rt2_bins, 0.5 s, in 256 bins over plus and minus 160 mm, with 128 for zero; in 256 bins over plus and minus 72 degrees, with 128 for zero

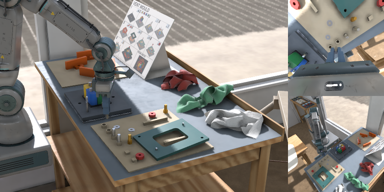R 363 -190 945, 0 0 -100, -51 -86 0, 11. Base. Camera -124 -1539 1674, 38 82 -43, 91 -42 0

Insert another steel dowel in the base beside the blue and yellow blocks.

0 117 218 149 128 128 128 255 128 128 128
